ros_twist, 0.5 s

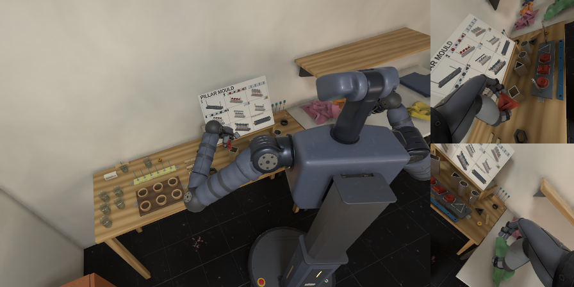R 430 -272 265, 0 0 -100, 87 50 0, 47, tips 15 16 124, 24 78 125, 7 78 125, -9 40 66, -21 39 60. L 387 348 217, 0 0 -100, -90 43 0, 36, tips 15 -22 124, 25 -74 126, 6 -72 125, -10 -43 56, -22 -41 51. Base. Camera -444 347 1097, 69 5 -72, -1 -100 -8

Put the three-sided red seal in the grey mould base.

right_twist: {linear: {x: 0.000, y: 0.000, z: 0.000}, angular: {x: 0.00, y: 0.00, z: 0.00}}
right_gripper: {position: 0.047}
right_thumb: {thumb_x: 0.000, thumb_y: 0.000, thumb_z: 0.000}
right_index: {index_x: 0.000, index_y: 0.000, index_z: 0.000}
right_middle: {middle_x: 0.000, middle_y: 0.000, middle_z: 0.000}
right_ring: {ring_x: 0.000, ring_y: 0.000, ring_z: 0.000}
right_little: {little_x: 0.000, little_y: 0.000, little_z: 0.000}
left_twist: {linear: {x: -0.002, y: 0.001, z: 0.000}, angular: {x: 0.00, y: 0.00, z: 0.00}}
left_gripper: {position: 0.021}
left_thumb: {thumb_x: 0.000, thumb_y: 0.000, thumb_z: 0.000}
left_index: {index_x: 0.000, index_y: 0.000, index_z: 0.000}
left_middle: {middle_x: 0.000, middle_y: 0.000, middle_z: 0.000}
left_ring: {ring_x: 0.000, ring_y: 0.000, ring_z: 0.000}
left_little: {little_x: 0.000, little_y: 0.000, little_z: 0.000}
cmd_vel: {linear: {x: 0.000, y: 0.000}, angular: {z: -0.345}}
